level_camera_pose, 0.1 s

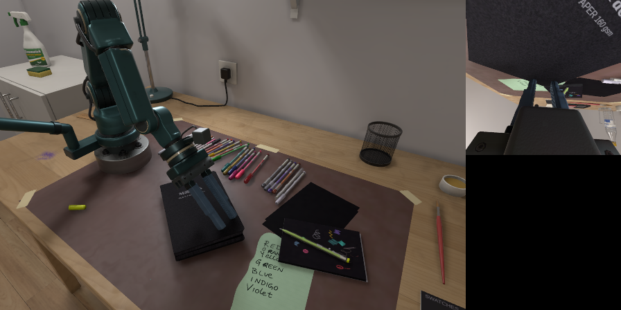R -24 390 360, 55 71 -45, 63 1 78, 24. Camera 434, -1 56 83, 100 2 0
R494597340555571455563501578024

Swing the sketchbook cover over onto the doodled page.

R493600340554572456563500577024
